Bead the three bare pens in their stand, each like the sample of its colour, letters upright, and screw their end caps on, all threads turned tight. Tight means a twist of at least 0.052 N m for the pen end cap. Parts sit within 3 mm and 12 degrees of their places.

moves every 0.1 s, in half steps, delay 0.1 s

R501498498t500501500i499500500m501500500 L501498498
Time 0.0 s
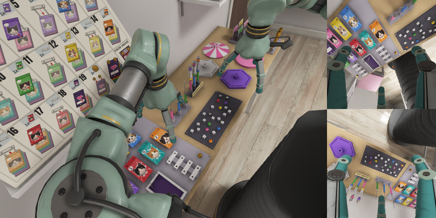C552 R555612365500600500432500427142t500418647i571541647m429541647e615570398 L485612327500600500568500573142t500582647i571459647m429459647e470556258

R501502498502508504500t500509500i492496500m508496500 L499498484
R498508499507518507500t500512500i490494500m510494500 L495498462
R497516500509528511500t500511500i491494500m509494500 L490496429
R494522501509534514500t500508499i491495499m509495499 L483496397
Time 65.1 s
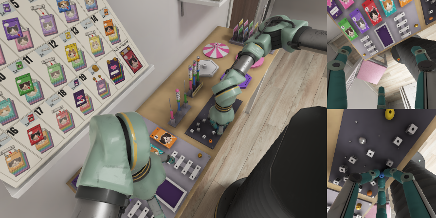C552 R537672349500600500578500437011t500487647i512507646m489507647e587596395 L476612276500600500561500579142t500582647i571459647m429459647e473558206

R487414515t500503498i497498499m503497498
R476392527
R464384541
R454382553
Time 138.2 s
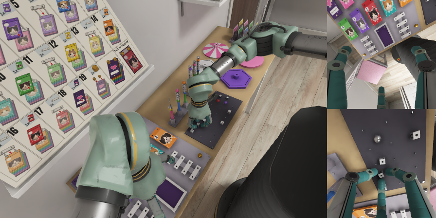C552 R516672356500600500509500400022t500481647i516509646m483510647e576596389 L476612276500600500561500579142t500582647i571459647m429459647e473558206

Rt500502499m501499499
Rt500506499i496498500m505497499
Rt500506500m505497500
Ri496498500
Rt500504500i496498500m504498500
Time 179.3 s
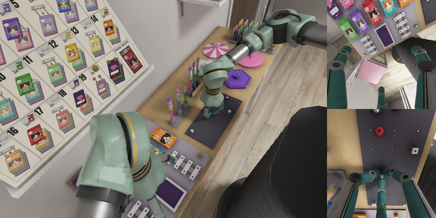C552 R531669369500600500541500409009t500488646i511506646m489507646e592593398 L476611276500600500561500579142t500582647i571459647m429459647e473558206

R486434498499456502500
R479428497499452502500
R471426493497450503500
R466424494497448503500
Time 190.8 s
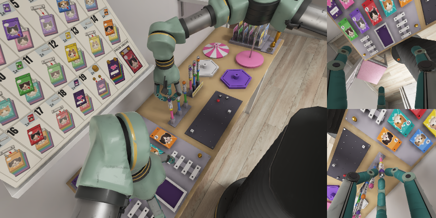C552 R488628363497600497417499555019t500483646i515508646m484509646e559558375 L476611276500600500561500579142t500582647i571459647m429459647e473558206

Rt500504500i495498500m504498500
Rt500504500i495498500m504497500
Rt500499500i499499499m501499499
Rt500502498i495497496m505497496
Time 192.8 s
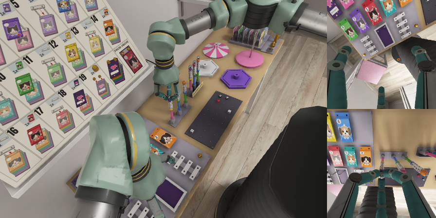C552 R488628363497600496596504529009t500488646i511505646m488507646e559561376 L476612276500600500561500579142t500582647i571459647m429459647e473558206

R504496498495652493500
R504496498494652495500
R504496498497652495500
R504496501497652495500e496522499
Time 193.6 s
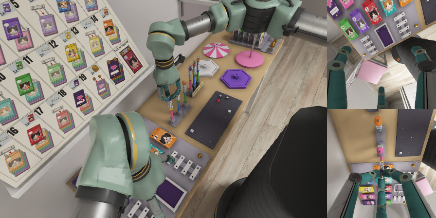C552 R487628363497600497525497403009t500488646i511505646m488507646e559566377 L476611276500600500561500579142t500582647i571459647m429459647e473558206

R506496500495652493500
R504496498494652495500
R503498500495652493500
R503498500495652496500
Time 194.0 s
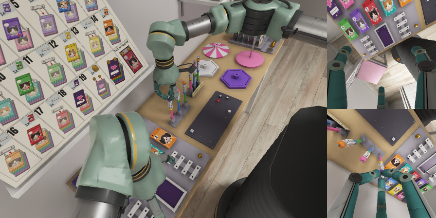C552 R488628363497600496447495416009t500488646i511505646m488507646e559568377 L476612276500600500561500579142t500582647i571459647m429459647e473558206

R503498500497652495500
R503498500497646495500i494499498m506495497
R503496500497608497500
R504496501498564499500
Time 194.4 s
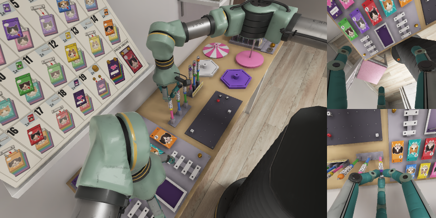C552 R487628363497600497402497479009t500488646i511506646m488506646e559570377 L476611276500600500561500579142t500582647i571459647m429459647e473558206

hold
R506498500
Rt500502499i496499498m504497498
hold
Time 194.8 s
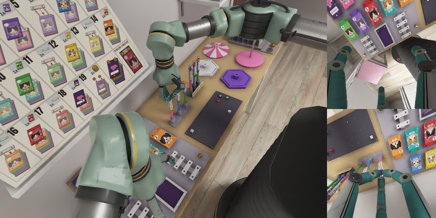C552 R488628363497600497400497498009t500488646i510506646m488506646e559571377 L476612276500600500561500579142t500582647i571459647m429459647e473558206

hold
Ri497499499m504498498
Rt500501500i499500500m501499500
Rt500499500i501500500m499500500
Rt500498500i502501500m498501500
Rt500497500i503502500m497502500
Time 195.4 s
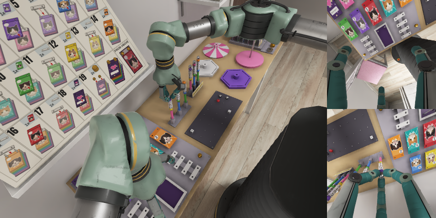C552 R488628363497600497400497498011t500487646i511506647m488507647e559571377 L476611276500600500561500579142t500582647i571459647m429459647e473558206

Rt500497500
Ri502502500
Ri502501500
Rt500499501
hold
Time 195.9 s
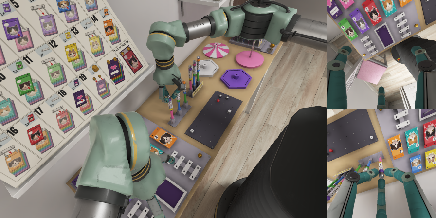C552 R488628363497600497400497498018t500483646i515508647m485509647e559571377 L476612276500600500561500579142t500582647i571459647m429459647e473558206

R503498500500492500500t500499500
R503498500502454501500
R503498500502410504500
R503496500503376505500
R504496501503358505500
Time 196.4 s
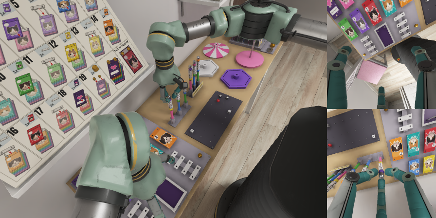C552 R488629363497600497402497480019t500482646i515509647m485509647e559571377 L476612276500600500561500579142t500582647i571459647m429459647e473558206

R504496501503352505500
R504498501505348504500
R503498500505348507500
R503496500505348507500
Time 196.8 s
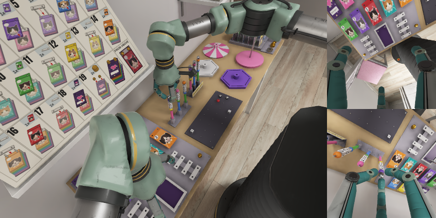C552 R488628363497600496444495418019t500482646i515509647m485509647e559568377 L476611276500600500561500579142t500582647i571459647m429459647e473558206

R503498500505348507500
R504496501505348507500
R503498500505346507500
R503496500506346505500
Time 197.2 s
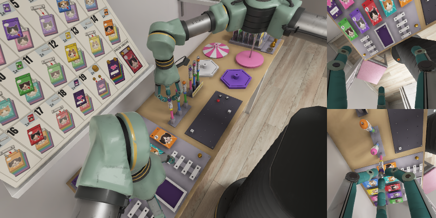C552 R487629363497600496521497402019t500482646i515509647m485509647e559565377 L476612276500600500561500579142t500582647i571459647m429459647e473558206

R503498500505346504500
R503496500505348504500
R504498501503348505500
R504496501505348507500
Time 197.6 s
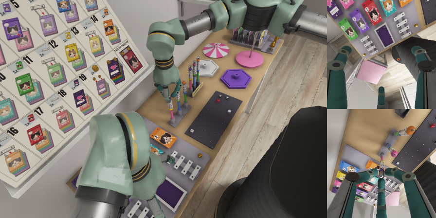C552 R487628363498600497586500449019t500482646i515509647m485509647e559563376 L476612276500600500561500579142t500582647i571459647m429459647e473558206

R504498501505348507500
R506498500505348507500
R506498500503348505500
R504498498503346505500
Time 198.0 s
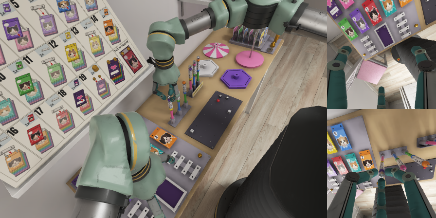C552 R487628363497600497599503517019t500482646i515509647m485509647e559561376 L476611276500600500561500579142t500582647i571459647m429459647e473558206

R503496500503346505500
R503496500505346507500
R503498500505348507500
R503498500505348507500
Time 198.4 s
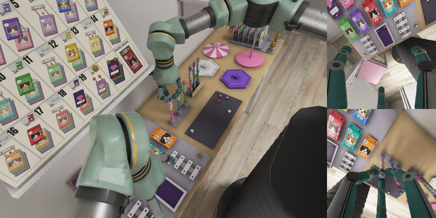C552 R488628363497600496555505583019t500482646i515509647m485509647e559560375 L476612276500600500561500579142t500582647i571459647m429459647e473558206

R504498501505348507500
R504496501505348504500
R504496501505346504500
R503496500503354505500
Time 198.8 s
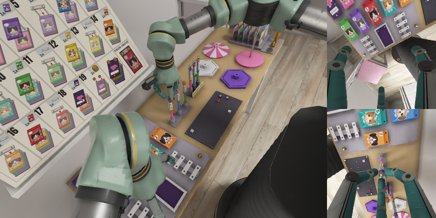C552 R488629363497600496468502595019t500482646i515509647m485509647e559559375 L476612276500600500561500579142t500582647i571459647m429459647e473558206

R504498498503392505500
R503498500502436504500
hold
hold
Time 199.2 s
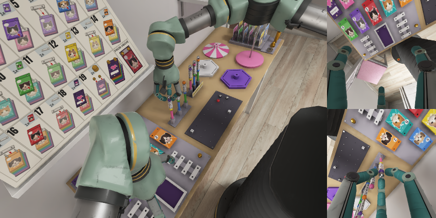C552 R487628363497600496417499556019t500482646i515509647m485509647e559558375 L476612276500600500561500579142t500582647i571459647m429459647e473558206

hold
hold
Rt500503500i496498500m504498500
Rt500504500i495498500m505497500
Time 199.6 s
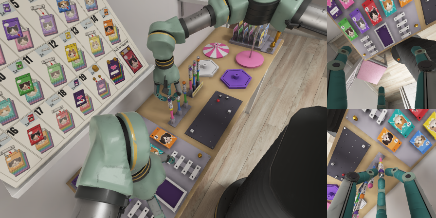C552 R487628363497600496415499553019t500482646i515508647m485509647e559558375 L476612276500600500561500579142t500582647i571459647m429459647e473558206

Rt500504501i495498500m505497500
Rt500504501i495497500m505497500
Rt500501500i499499499m502499499
Rt500503498i495497497m506497497
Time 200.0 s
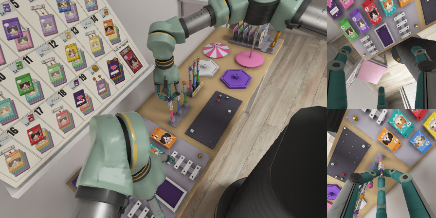C552 R487628363497600496415499553010t500486648i511507648m489506648e559558375 L476611276500600500561500579142t500582647i571459647m429459647e473558206

R506498500500508500500t500505496i492496495m508495495
R506498500498546499500
R506498500497590497500m507496496
R503496500497626495500e495514496
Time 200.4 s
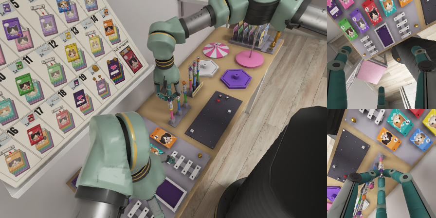C552 R488628363497600497421500562009t500487646i511506646m490506647e559558375 L476612276500600500561500579142t500582647i571459647m429459647e473558206

R503496500495642493500
R503496500495650493500
R503496500495652496500
R504496498495652496500
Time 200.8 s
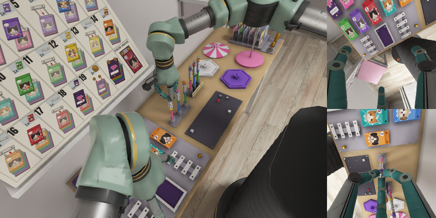C552 R487628363498600496484503599009t500487646i511506646m490506647e559559375 L476612276500600500561500579142t500582647i571459647m429459647e473558206

R506496500495652496500
R506498500495654496500
R503498500497654495500
R503498500495654493500
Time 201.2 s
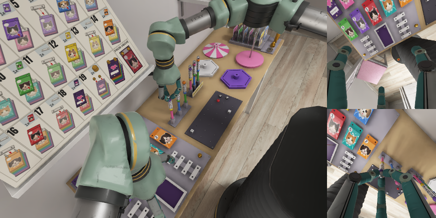C552 R488629363497600496560505580009t500487646i511506646m490506647e559560376 L476611276500600500561500579142t500582647i571459647m429459647e473558206

R503496500495652493500
R503496500495652496500
R503496500495652496500
R504496501495654496500e496520502
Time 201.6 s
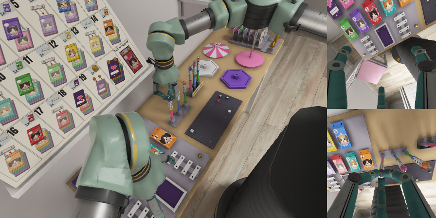C552 R487629363497600496599503511009t500487646i511506646m490506647e559561376 L476612276500600500561500579142t500582647i571459647m429459647e473558206

R504496501497654495500
R506496500495654493500
R504496498495654493500
R504498498495654496500
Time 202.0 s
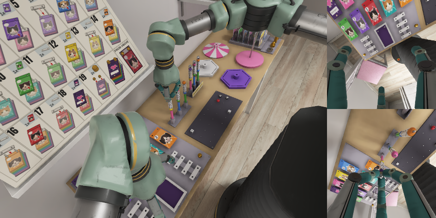C552 R487628363497600497582500443009t500487646i511506646m490506647e559564376 L476611276500600500561500579142t500582647i571459647m429459647e473558206

R503498500495652496500
R504498501495652496500
R504496501495652493500i493498497m506495496
R504496501495654493500
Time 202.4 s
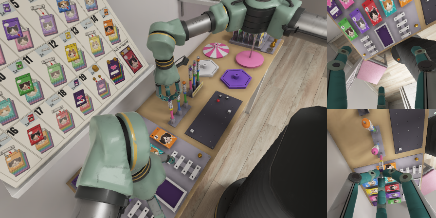C552 R487629363497600497505497400009t500487646i511506646m490506647e559566377 L476611276500600500561500579142t500582647i571459647m429459647e473558206

R503496500495654493500
R503496500495654496500
R504498498495652496500
R506496500495652496500
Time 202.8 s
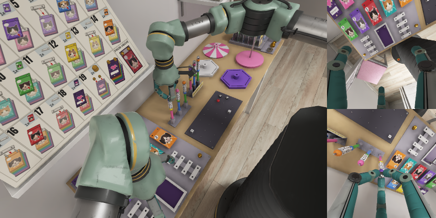C552 R487628363497600496430496429009t500487646i511506646m489506647e559568377 L476612276500600500561500579142t500582647i571459647m429459647e473558206

R504496501497646495500
R503496500497608495500
R503498500497564497500
hold
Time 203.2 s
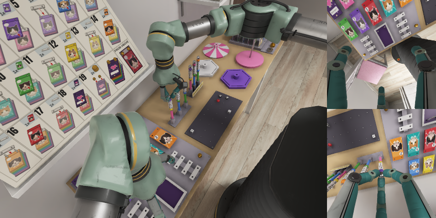C552 R487628363497600496400497492009t500487646i511506646m489506647e559570377 L476611276500600500561500579142t500582647i571459647m429459647e473558206

hold
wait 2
Rt500503499i495498498m505497497
Rt500501499i498499499m502499499
Rt500499500i501500500m499500500
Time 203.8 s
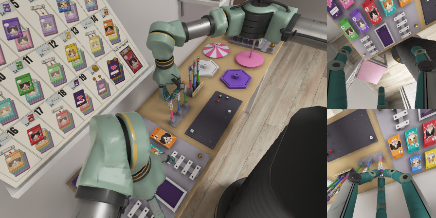C552 R487629363497600496400497499009t500487646i511506646m489506646e559571377 L476611276500600500561500579142t500582647i571459647m429459647e473558206

Rt500498500i502501500m498501500
Rt500497500i503502500m497501500
Rm498501500
Rt500499500i502502500m497502500
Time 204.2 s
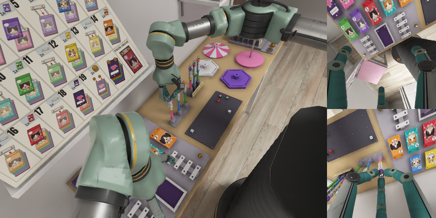C552 R487629363497600496400497499014t500484646i513507647m487507647e559571377 L476612276500600500561500579142t500582647i571459647m429459647e473558206

hold
Rt500499501i501501500
hold
R504498498502492501500
R504498498502456501500
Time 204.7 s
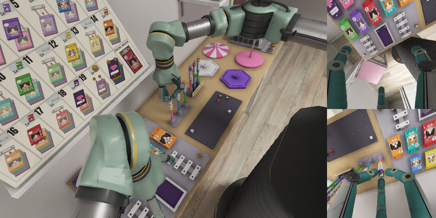C552 R487629363497600496400497499019t500482647i515509647m485508647e559571377 L476612276500600500561500579142t500582647i571459647m429459647e473558206

R504498498503412503500
R504496501503376505500
R503496500505356507500
R504498501505350507500
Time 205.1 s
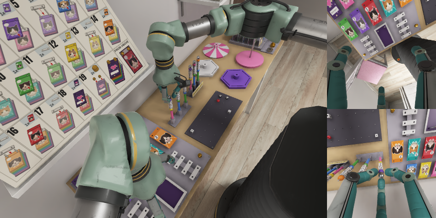C552 R488629363498600496404497473019t500482647i515509647m484508647e559569377 L476612276500600500561500579142t500582647i571459647m429459647e473558206

R503498500505348507500
R503498500505348507500
R503496500506348505500
R506496500505348504500
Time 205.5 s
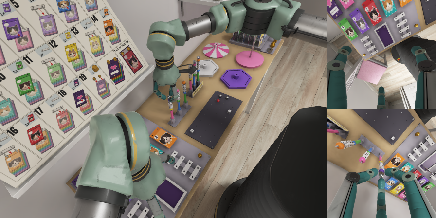C552 R487629363497600496461495408019t500482647i515509647m484509647e559567377 L476611276500600500561500579142t500582647i571459647m429459647e473558206

R506496500505346504500
R504498501503346505500
R503498500503346505500e495500493
R503498500505348507500
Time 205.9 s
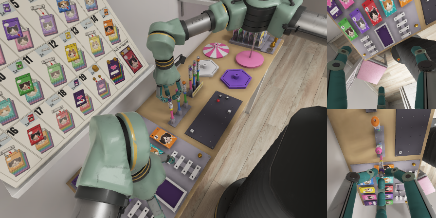C552 R488629363498600496540498408019t500482647i515509647m484509647e559564376 L476612276500600500561500579142t500582647i571459647m429459647e473558206

R503496500505348507500
R504498501505348507500
R504496501505348507500
R504498498503346505500
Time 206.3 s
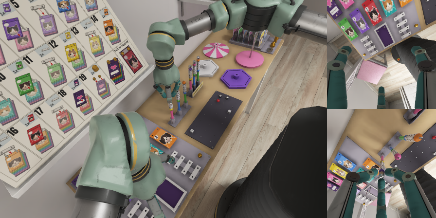C552 R487629363497600497594501466019t500482647i515509647m484509647e559563376 L476612276500600500561500579142t500582647i571459647m429459647e473558206

R503498500505346507500
R503498500503346505500
R504496501505348507500
R504496501505348507500
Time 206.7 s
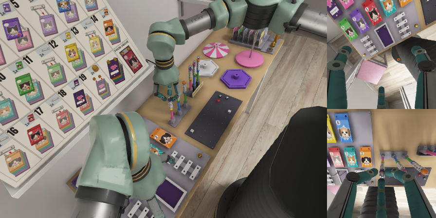C552 R487629363497600496589504546019t500482647i515509647m484509647e559562376 L476611276500600500561500579142t500582647i571459647m429459647e473558206

R506496500505348507500
R504498501506348505500
R503498500505346504500
R503498500505346504500
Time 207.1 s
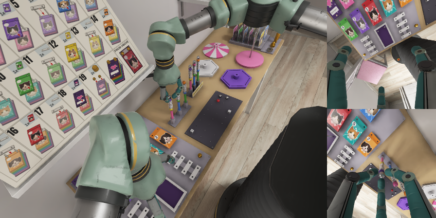C552 R488628363497600496528504596019t500482647i515509647m484509647e559560376 L476611276500600500561500579142t500582647i571459647m429459647e473558206

R503498500503346505500
R504498498503348505500
R504496498503356505500
R503496500503392505500
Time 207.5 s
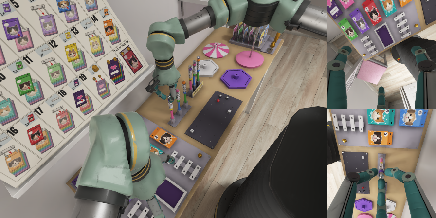C552 R488629363497600496449502586019t500482647i515509647m484509647e559559375 L476612276500600500561500579142t500582647i571459647m429459647e473558206

hold
hold
R504498501
hold
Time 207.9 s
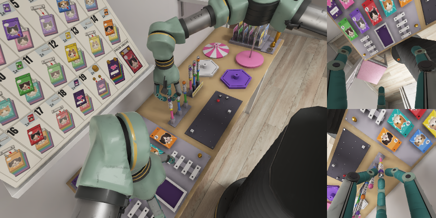C552 R487628363497600496416499554019t500482647i515509647m484509647e559558375 L476611276500600500561500579142t500582647i571459647m429459647e473558206

hold
Rt500505500i497498500m504498500
R504498498500500500500t500506500i496497500m505498500
Rt500506500i496497500m505498500
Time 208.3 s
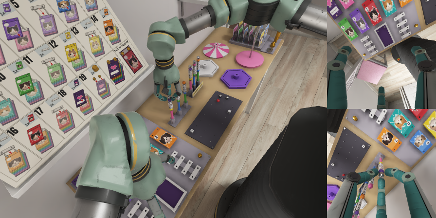C552 R487629363497600496415499553016t500485647i514508647m486508647e559558375 L476611276500600500561500579142t500582647i571459647m429459647e473558206

Rt500506500i495497500m505497500
Rt500502499i498499499m502499499
Rt500505497i494496496m506496496
R504498501500508500500t500505496i492495495m508496495
R504498501498544499500m507496496
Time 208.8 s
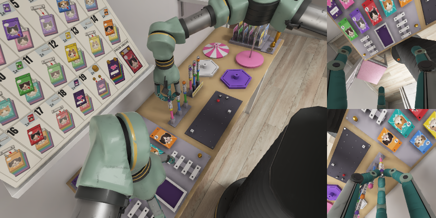C552 R488629363497600496415499553009t500488647i512507647m489507647e559558375 L476611276500600500561500579142t500582647i571459647m429459647e473558206

R504496501497588497500i493496496
R503496500495624496500
R503496500497644495500
R503496500497650495500
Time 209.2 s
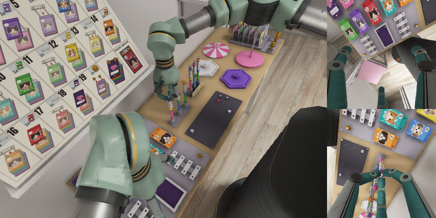C552 R488629363497600496439501579009t500488646i512506646m489506646e559559375 L476612276500600500561500579142t500582647i571459647m429459647e473558206

R503496500497652495500
R504496501495652496500
R504496501495652496500e496518502
R506496500495654496500
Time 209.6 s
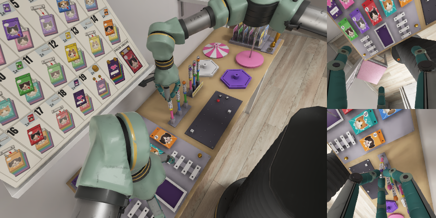C552 R487629363497600497514504599009t500488646i512506646m489506646e559559375 L476612276500600500561500579142t500582647i571459647m429459647e473558206

R506498500495654496500
R504498498495654496500i492498497m506496497
R503496500494652495500
R503496500494652495500
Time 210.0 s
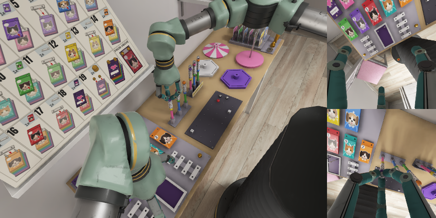C552 R488629363497600497582505557008t500488646i511506646m489506646e559561376 L476611276500600500561500579142t500582647i571459647m429459647e473558206

R504496501495652493500
R504498501495652493500
R506498500495654493500
R504498498497654495500
